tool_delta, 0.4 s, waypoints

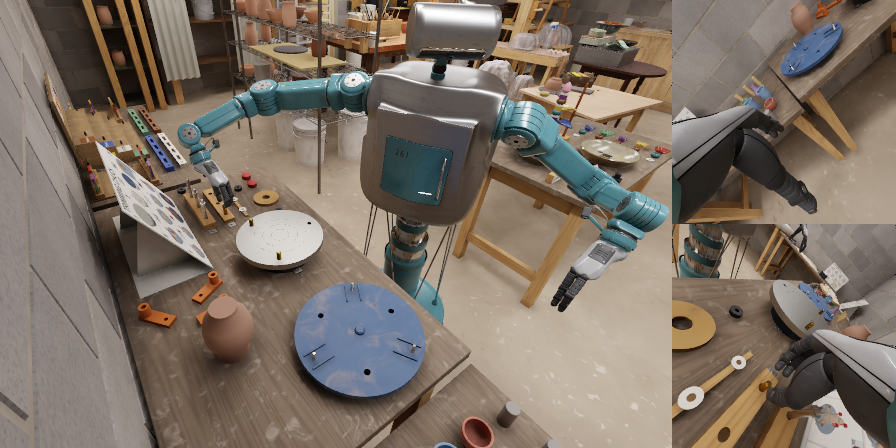R -352 635 933, 0 100 0, 73 0 -69, 28, tips 15 26 125, 24 68 126, 6 69 125. L 566 592 533, 0 100 0, 79 0 62, 96, tips 15 12 123, 21 -106 124, 4 -106 125. Base. Camera 706, 2 61 79, 100 -3 0

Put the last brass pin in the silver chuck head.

R501500531500499501485t500507500i500490500m500492500 L500500500500500499500 B500499500
